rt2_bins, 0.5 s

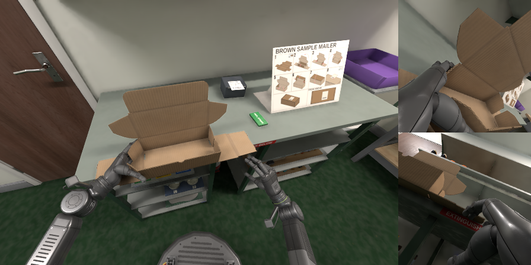R 420 -186 777, 74 64 -21, 16 14 98, 84, tips 15 -3 125, 24 97 125, 6 96 125, -10 40 66, -22 39 60. L 373 211 894, 30 -95 -4, -95 -30 -2, 96, tips 20 35 110, 19 -132 105, 4 -131 108, -13 -131 105, -31 -125 84. Base. Head 3 45. Camera 96 4 1358, 66 4 -75, 6 -100 0

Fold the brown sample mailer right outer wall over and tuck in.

0 146 136 166 130 128 163 32 128 128 128 128 128 128 128 128 128 128 128 128 128 128 128 128 128 128 128 128 128 0 128 128 128 128 128 128 128 128 128 128 128 128 128 128 128 128 128 128 128 128
